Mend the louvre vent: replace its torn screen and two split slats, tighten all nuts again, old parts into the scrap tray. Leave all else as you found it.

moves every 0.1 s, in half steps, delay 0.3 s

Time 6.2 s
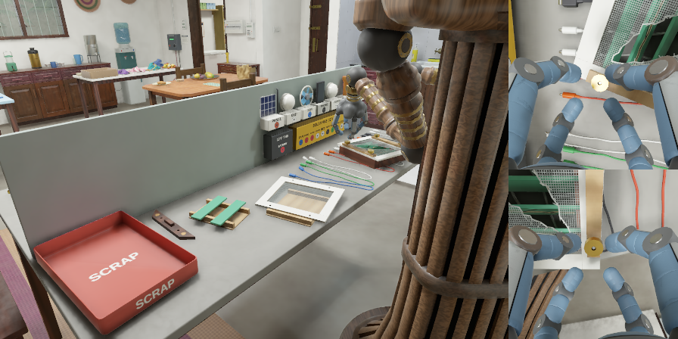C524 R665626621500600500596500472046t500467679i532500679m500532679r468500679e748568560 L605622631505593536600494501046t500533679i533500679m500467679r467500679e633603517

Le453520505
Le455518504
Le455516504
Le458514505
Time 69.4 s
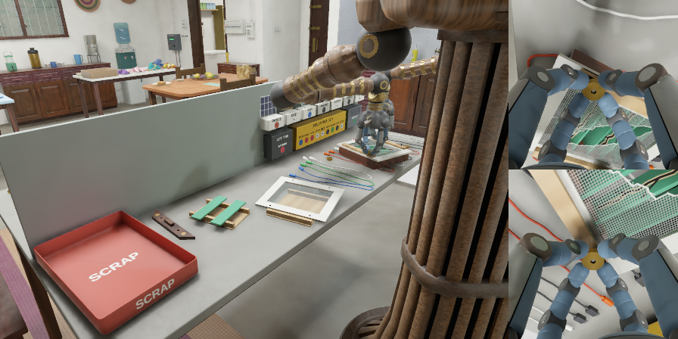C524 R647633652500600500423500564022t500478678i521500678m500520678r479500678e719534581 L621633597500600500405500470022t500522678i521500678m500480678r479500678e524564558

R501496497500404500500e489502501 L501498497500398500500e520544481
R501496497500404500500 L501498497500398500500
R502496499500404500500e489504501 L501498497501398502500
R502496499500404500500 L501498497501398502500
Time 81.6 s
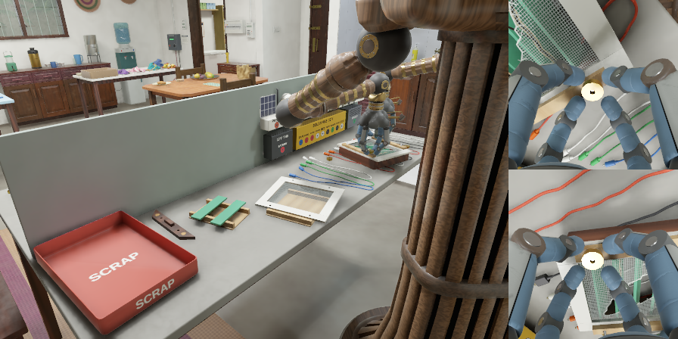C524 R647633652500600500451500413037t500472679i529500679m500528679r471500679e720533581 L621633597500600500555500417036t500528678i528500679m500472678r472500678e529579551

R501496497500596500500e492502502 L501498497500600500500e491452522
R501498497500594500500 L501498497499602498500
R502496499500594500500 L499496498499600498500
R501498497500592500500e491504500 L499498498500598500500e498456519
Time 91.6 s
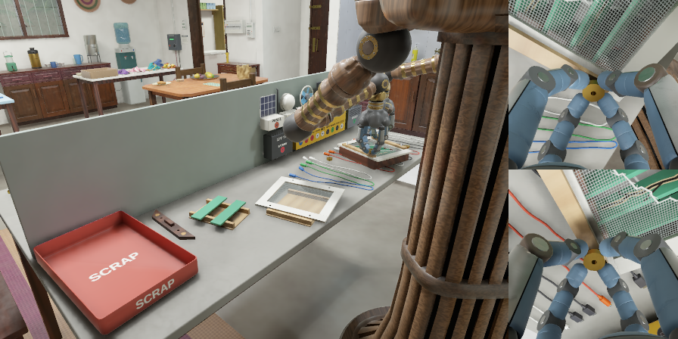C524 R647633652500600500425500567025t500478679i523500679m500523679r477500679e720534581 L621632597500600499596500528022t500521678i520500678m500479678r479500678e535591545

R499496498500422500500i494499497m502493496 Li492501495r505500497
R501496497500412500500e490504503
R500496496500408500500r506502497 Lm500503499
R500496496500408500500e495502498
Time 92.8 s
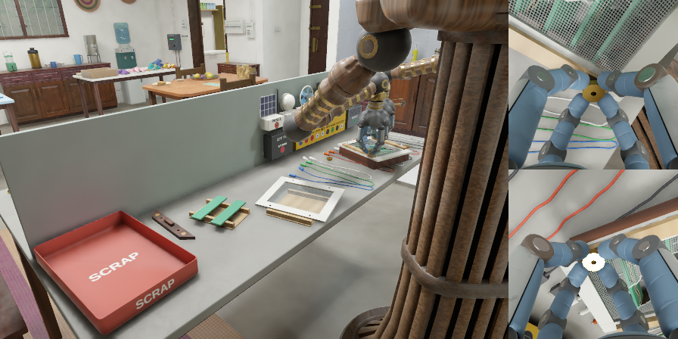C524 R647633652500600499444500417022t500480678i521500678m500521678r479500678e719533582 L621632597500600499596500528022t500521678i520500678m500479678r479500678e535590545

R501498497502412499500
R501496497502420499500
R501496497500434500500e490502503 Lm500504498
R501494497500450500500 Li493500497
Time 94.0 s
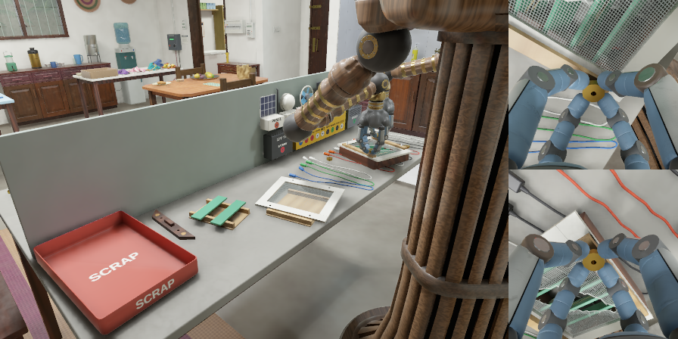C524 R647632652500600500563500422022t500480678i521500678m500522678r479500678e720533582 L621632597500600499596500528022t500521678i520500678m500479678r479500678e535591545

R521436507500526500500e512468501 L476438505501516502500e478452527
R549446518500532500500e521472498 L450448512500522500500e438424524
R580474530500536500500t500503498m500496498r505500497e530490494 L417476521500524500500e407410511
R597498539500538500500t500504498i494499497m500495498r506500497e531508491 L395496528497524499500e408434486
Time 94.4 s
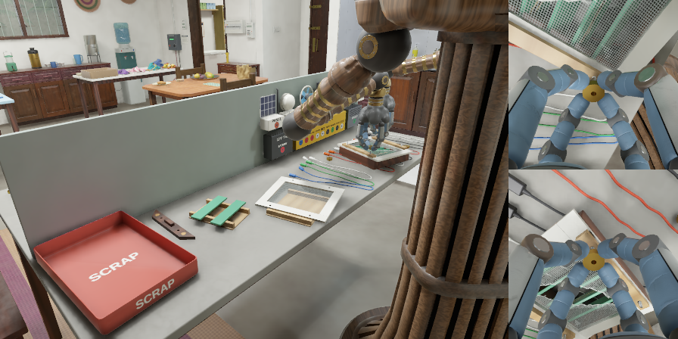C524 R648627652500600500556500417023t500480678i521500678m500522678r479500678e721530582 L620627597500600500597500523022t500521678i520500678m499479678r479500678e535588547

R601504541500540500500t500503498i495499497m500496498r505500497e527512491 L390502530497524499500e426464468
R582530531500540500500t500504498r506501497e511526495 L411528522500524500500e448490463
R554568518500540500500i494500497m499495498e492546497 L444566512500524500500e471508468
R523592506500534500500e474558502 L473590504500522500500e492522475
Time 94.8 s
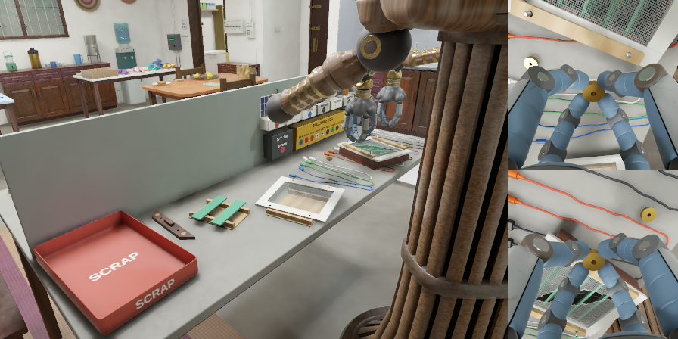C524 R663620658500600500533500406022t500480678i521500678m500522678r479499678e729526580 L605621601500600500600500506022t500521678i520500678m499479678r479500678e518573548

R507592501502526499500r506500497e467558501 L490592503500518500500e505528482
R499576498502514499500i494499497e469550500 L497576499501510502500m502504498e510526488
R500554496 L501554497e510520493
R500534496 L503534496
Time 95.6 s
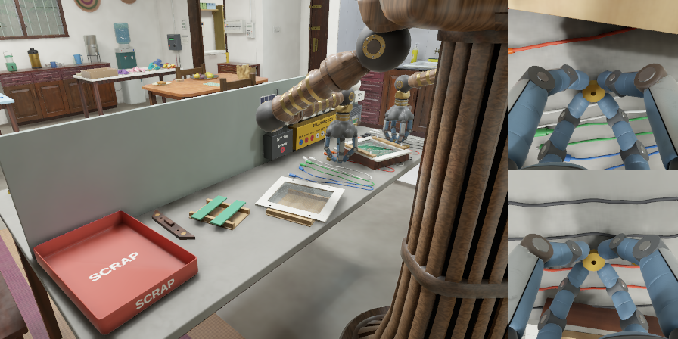C524 R676646664500600499498499400022t500480678i521500678m499522678r479499678e727541578 L590646605500600500599500484022t500521678i520500678m500479678r479500678e511578538

R501498497500502500500t500498500i502500500m500502500r498500500 Lt500502500i502500500m500498500r498500500
Rt500498500i502500500m500502500r498500500 Lt500502500i503500500m501497500r498500500
Rt500497500i503500500m500503500r497500500 Lt500503500i504500500m500496500r497500500
Rt500496500i503500500m500503500r496500500 Lt500506500i508500500m500494500r494500500
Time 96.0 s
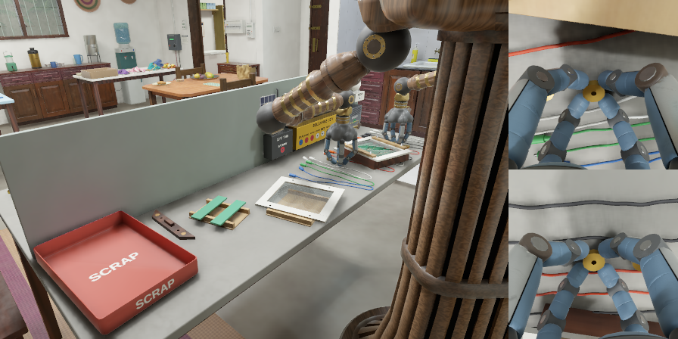C524 R676648664500600500498500400024t500479678i522500678m499523679r478499678e726542578 L591649605500600500598500483024t500522678i521500678m499478678r477500678e511580537

Rt500496501i503500501 Lt500506501i507500501m500494501r494500501
Rm501502501r497501501
Ri502500501 Lt500503501
R501494497t500499500m500501500 L501494497i502500500
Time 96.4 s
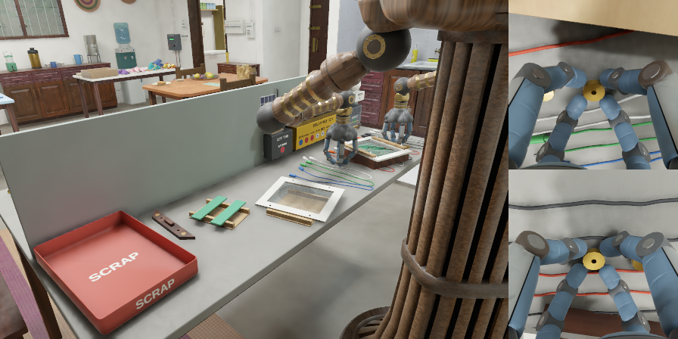C524 R676648664500600500497500400031t500475678i525500678m499526678r475499678e726543578 L591649605500600500599500483032t500526678i525500678m500474678r474500678e511580537

R501480497i501500500 L501478497m500499500r499500500
R501460497500504500500 L502460499500504500500i501500500
R501438497500514500500 L501448497500522500500m500499500e490466521
R500420496500530500500e513456504 L503446496500544500500e486452525
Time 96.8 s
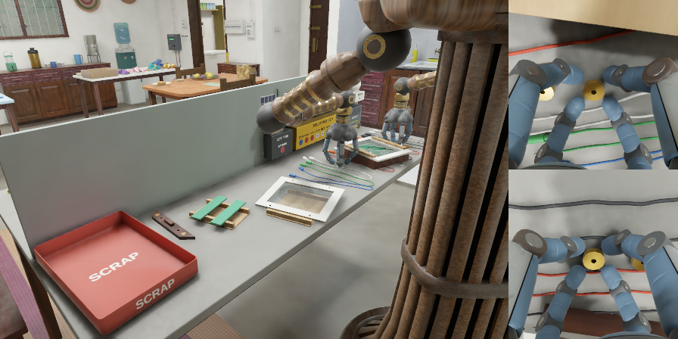C524 R676648664500600500497500400035t500473679i527500679m500527679r473500679e726542578 L591648605500600500599500483040t500530679i530500679m500470679r470500679e511579537

R497406490500556500500e517446503 L499450498500572500500e485444528
R493410477500574500500e522450500 L502458499500590500500e485440528
R484440454500574500500e527466496 L502462499500592500500e488442526
R477472436498570501500e528480493 L501464497500586500500e491448522
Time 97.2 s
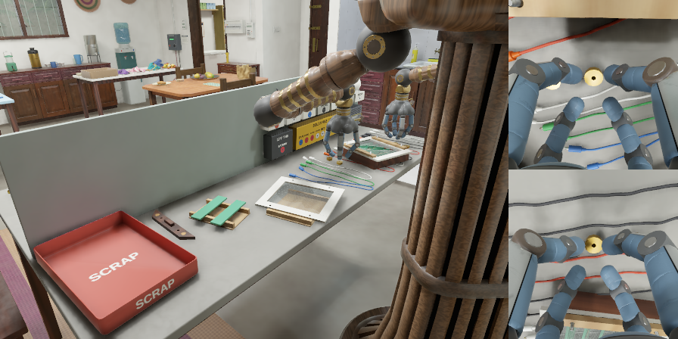C524 R675636663500600500485500401036t500472679i527500679m500527679r473500679e730535579 L591639605500600500594500466042t500531679i531500678m500469679r469500679e509573540

R473490428498564501500e523490493 L502468499500588500500e493450521
R474496430498558501500e519494493 L504470500500594500500e498452523
R479500439498546501500 L511472499500598500500e501450524
R485500456498532501500 L516476501498600501500e507452528
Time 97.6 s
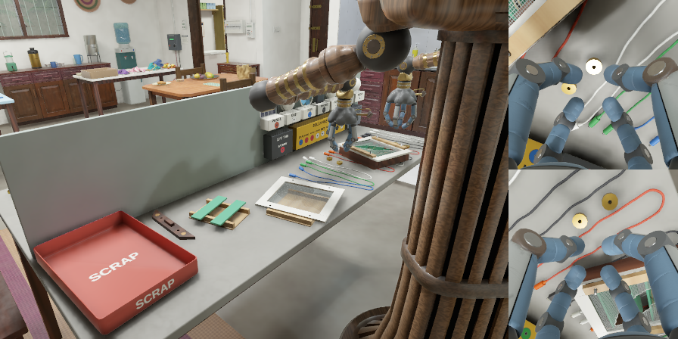C524 R672623655500600501436501423036t500472679i527500679m500527679r473500679e738526577 L591630605500600500553500415042t500531679i531500678m500469679r469500679e505560545

R489498474498518501500 L521480503498600501500e515460530
R496498488498508501500 L530484503500600500500e520464530
L531490505500592500500e523472529
L530496503500580500500e524480526
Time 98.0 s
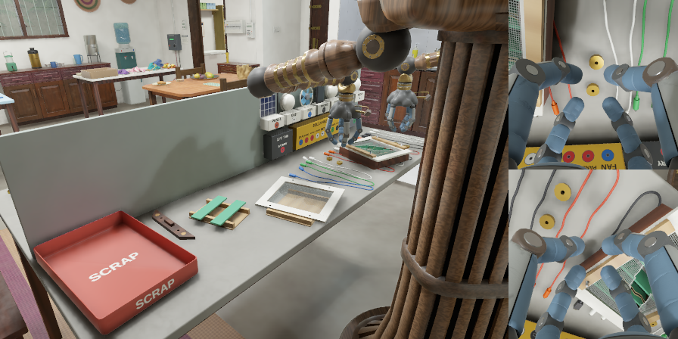C524 R667622643500600501413501450036t500472679i527500679m500527679r473500679e743523575 L593625605500600500482500402042t500531679i531500678m500469679r469500679e504549550

L523498502500562500500e519486520
L518498500500542500500
L509498500500522500500
L504498498500508500500
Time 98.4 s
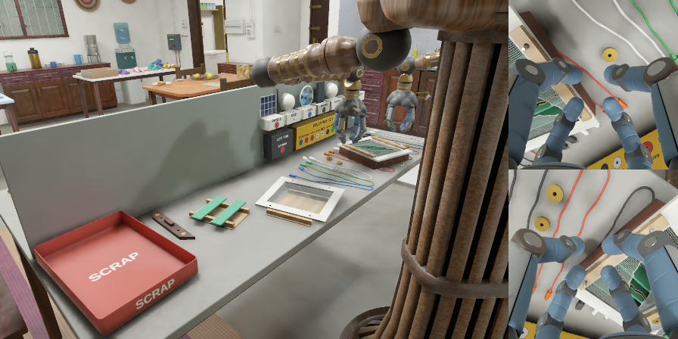C524 R667622641500600500412500453036t500472679i527500679m500527679r473500679e743523575 L599623607500600500424500436042t500531679i531500678m500469679r469500679e508543555

hold
hold
hold
hold
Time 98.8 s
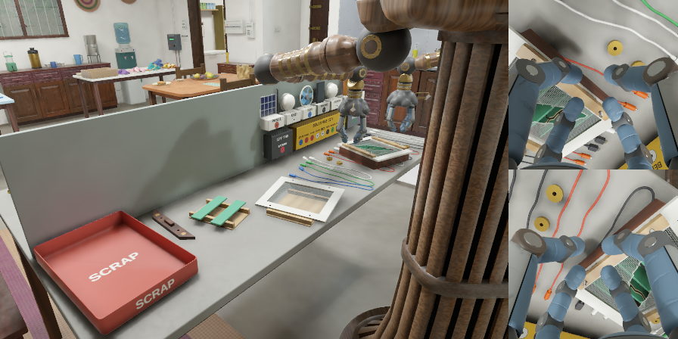C524 R667622641500600500412500453036t500472679i527500679m500527679r473500679e743523575 L601623607500600500412500453042t500531679i531500678m500469679r469500679e510541557

R501500497
hold
R499500498
hold
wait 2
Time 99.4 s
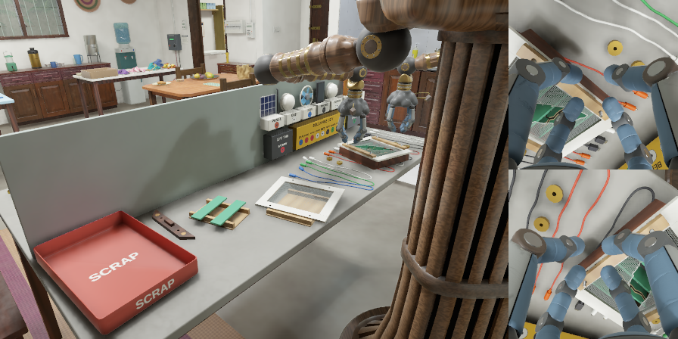C524 R667623641500600500412500453036t500472679i527500679m500527679r473500679e743523575 L601622607500600500412500453042t500531679i531500678m500469679r469500679e510541557

Lt500504501i506500503m500496501r494500502
Lt500523506i525500507m500477506r475500507
Lt500550507i575500501m500449507r428500503
Lt500565500i595500485m500434500r405500485
Lt500551494i583500472m500445494r416500471
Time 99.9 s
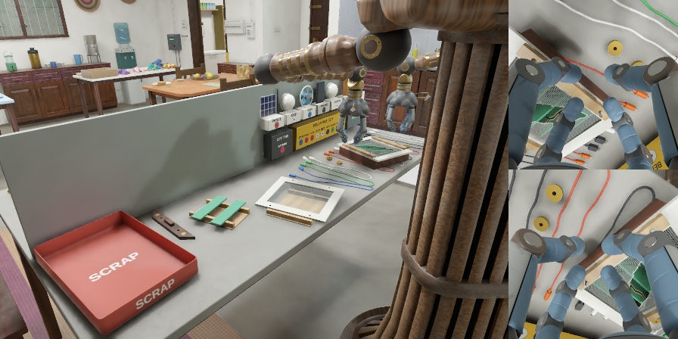C524 R667623641500600500412500453036t500472679i527500679m500527679r473500679e743523575 L601622607500600500412500453048t500534680i535500680m500467679r466500680e510541557

Lt500530492r452500474
Li519500486r479500485
Li507500494
Lt500500499
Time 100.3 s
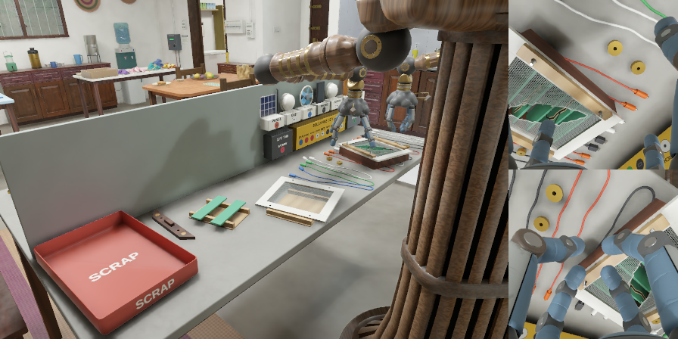C524 R667623641500600500412500453036t500472679i527500679m500527679r473500679e743523575 L601622607500600500412500453186t500604681i634500667m500398682r366500667e510541557

Rt500498501i504500501m500503501r496500501 Lt500499500
Rt500481506i517500506m500519506r483500506
Rt500453508i562500506m500547508r438500506 Li502500498
Rt500437502i600500487m500567501r400500487
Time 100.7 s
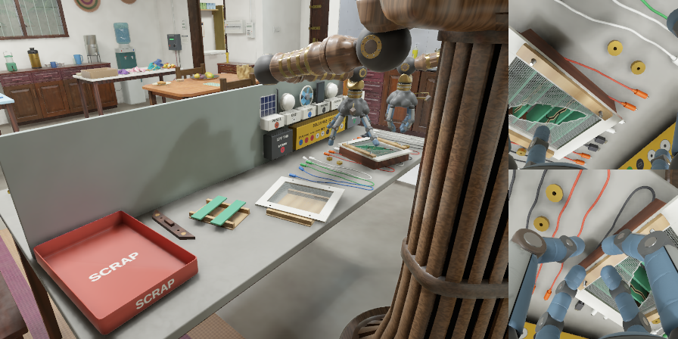C524 R667623641500600500412500453036t500472679i528500679m500528679r472500679e743523575 L601622607500600500412500453195t500610678i645500659m500391679r354500657e510541557

Rt500443495i594500472m500562494r406500472
Rt500463492 Li503500497
Ri523500484r478500484
Ri508500493r491500493
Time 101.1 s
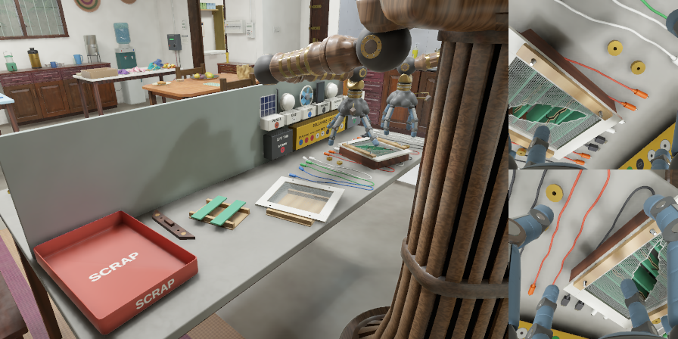C524 R667623641500600500412500453148t500415686i607500681m500583686r393500681e743523575 L601622607500600500412500453195t500610679i644500660m500391679r354500657e510541557

Rr496500497
Rt500501500
Rt500510500i503500497m500496499 Lt500494500i502500498m500504499
Rt500513500m500490499 L502500499t500489500m500509499
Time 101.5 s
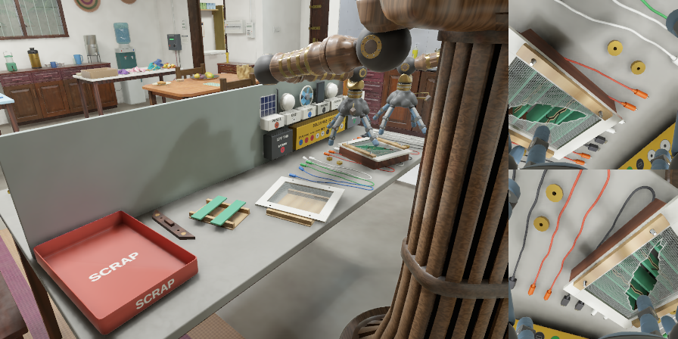C524 R667623641500600500412500453195t500389679i644500659m500609679r354500658e743523575 L601622607500600500412500453195t500610679i644500660m500391679r354500657e510541557

R498500496t500511500m500489500 L504500498501500497500t500488500m500511499
R497502495t500507500m500489500 L504500498t500491500i503500497m500511500
R496502496499500503500t500505500m500488500 L503500501t500494500m500512500
R496502496t500505500m500489500 L504502500502500499500t500495500m500512500
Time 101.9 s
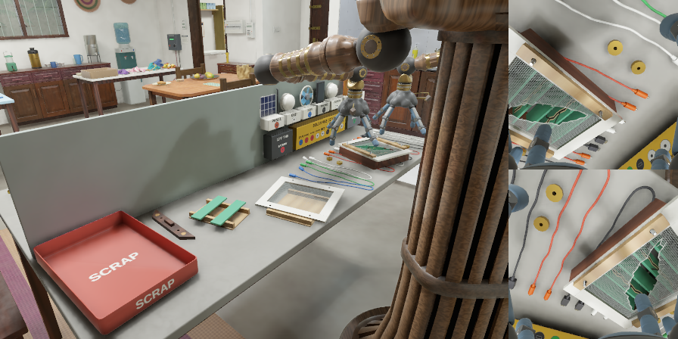C524 R667623641500600500412500453181t500401679i641500662m500602679r354500657e743523575 L602623607500600500412500453183t500601679i642500661m500398679r354500657e510541557

R495502494499500503500t500506500m500489500 L507502501501500497500t500495500m500512500
R495502494499500503500t500507500m500489500 L507502501501500497500t500493500m500512500
R493502495497500504500t500507500m500489500 L507502501503500496500t500492500m500512500
R492504493497500504500t500507500m500488500 L507504501t500492500m500512500
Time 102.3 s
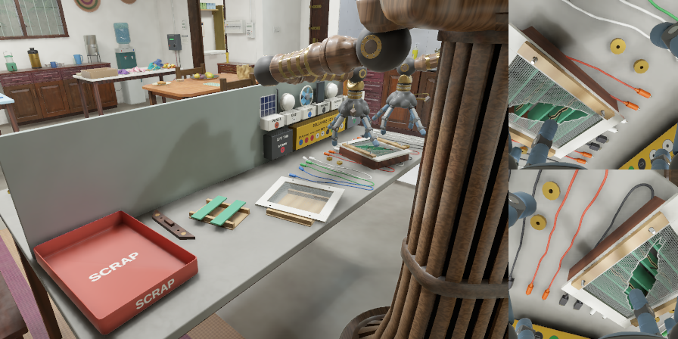C524 R666624641499600499412499453160t500408679i641500662m500588679r354500657e743524575 L602623607501600501412501453159t500592679i642500661m500413679r354500657e510542557

R492506493499500503500t500508500m500488500 L508504503503500496500t500492500m500512500
R492504493500500504500t500508500m500488500 L510504502t500492500m500512500
R489504492498500505500t500508500m500488500 L510504502503500496500t500492500m500512500
R489506492497500504500t500508500m500488500 L511506504503500496500t500492500m500512500
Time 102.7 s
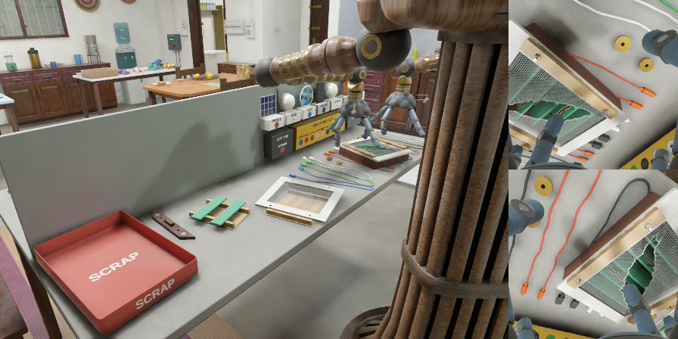C524 R664625640496600498412496453137t500418679i641500662m500574679r354500657e743526575 L604624608504600502412504453134t500582679i642500661m500428679r354500657e510543557

R489506492497500504500t500508500m500488500 L511506504502500495500t500490500m500512500
R489506492498500505500t500511500m500488500 L511506504502500495500t500489500m500512500
R489506492498500505500t500512500m500487500 L511504504504500496500t500488500m500512500
R491504491498500505500t500512500m500487500 L511504504504500496500t500488500m500512500
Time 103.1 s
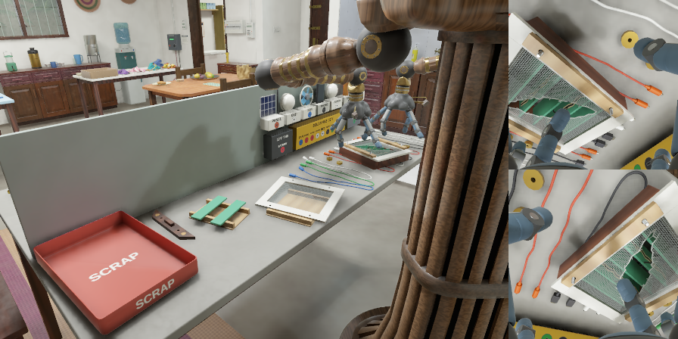C524 R661626638493600496412492453111t500428679i641500662m500559679r354500657e743528575 L606626609506600503412507453109t500571679i642500661m500442679r354500657e511545557

R492504493498500505500t500513500m500487500 L510506502503500496500t500488500m500512500
R492504493497500504500t500513500m500487500 L510506502503500496500t500488500m500512500
R492504493497500504500t500513500m500487500 L510504502503500496500t500488500m500512500
R492504493t500513500m500488500 L508502503501500497500t500488500m500512500
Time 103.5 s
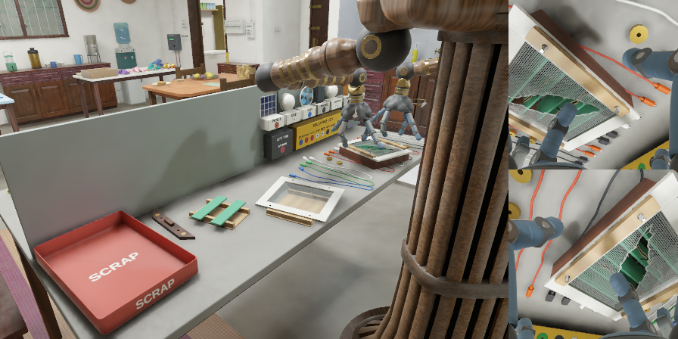C524 R659628637490599495412488453081t500443679i641500662m500544679r354500657e743531574 L609627611510599505412511453079t500556679i642500661m500457679r354500657e511548556

R495504494499500503500t500513499m500493499 L507502501501500497500t500488500m500506500
R495502494t500513499m500496499 L507502501503500496500t500488500m500504500
R496500496499500503500t500504500m500497499 L505502502503500496500t500488500
R496500496t500501499i503500497m500493498r503500503 L504502500t500498499i503500497m500506498r501500501
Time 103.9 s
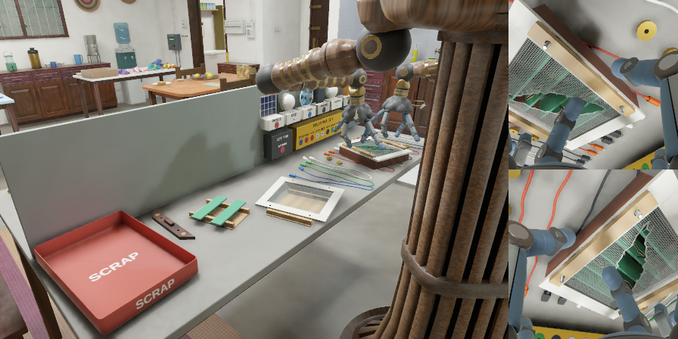C524 R657629636487599493413486454049t500460679i641500662m500529680r354500657e743533574 L611628612512599506413513453049t500540679i642500661m500471679r354500657e512549556

R496502497t500503500i505500496m500499500r500499500 L504502500501500497500t500499500i504500496m500501500r501500500e504500503
Rr500500499 L504502500t500499499m500501499
L503500501t500494499i503500497m500504498r501500501
Rt500500499i503500497m501500500r498500498 L504500498t500493497i499500501m500507496r503500502
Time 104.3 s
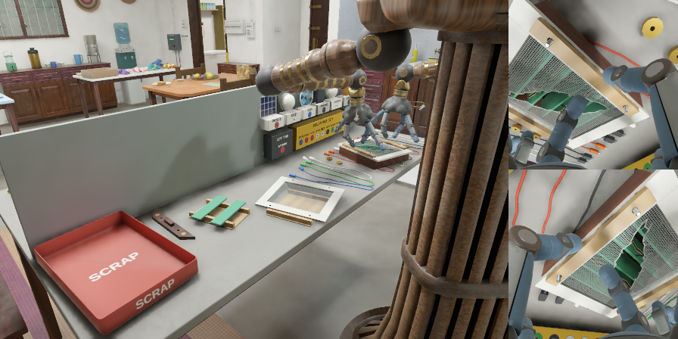C524 R656629636486599492413484454036t500468678i641500662m500523678r355500658e743534574 L612629612514599507413516454035t500530679i641500662m500475678r354500658e512551555

R500498496t500503499i500500499m500495498r498500498 Lt500495498i495500504r505500504
Rt500502500i502500498m500501500r496500496 Lt500503501i506500494m500496502r496500496
Rt500501500i503500498m500498499r497500497 Lt500502501i506500494m500498501r495500496
Rt500503498i500500499m500495497r500500499 Lt500498500i500501500m500502500r502500502
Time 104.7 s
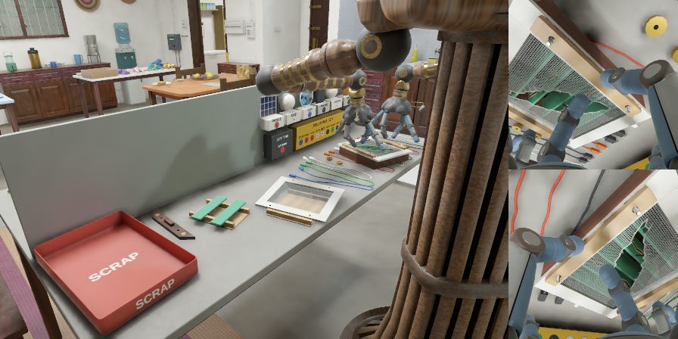C524 R656630636486599492413484454034t500471678i643500660m500525678r358500661e742534574 L613630613515599507413517454024t500524677i639500664m500480676r360500663e512550556

Ri494500504m500494497r504500503 Li492500506m500505498r508500506
R500502500499500503500t500502499i492500506r505500504 L502502499t500501501i503500497m500495502r499500499
R500512500i492500506m500499500r503500502e492508502 L502512499502502499500t500503502r493500494
R501522497i492500505m500501501 L502522499
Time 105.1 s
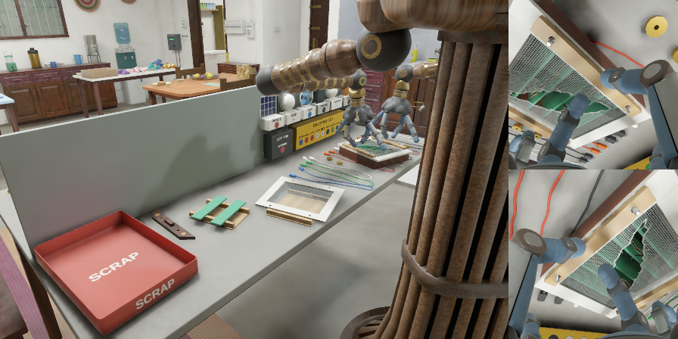C524 R656630635486599492413484454026t500475677i641500661m500520676r362500664e743534574 L613630613515599507413517454024t500524677i641500661m500480676r359500662e512550556

R501522497i492500505 L500524500
R499522498t500500501i493500505 L501522497
R499518498t500498502i511500493m500507503r486500489 L501520497i501500500
R499514498t500500502i518500487m500501503r483500486 L501514497t500495500m500504500
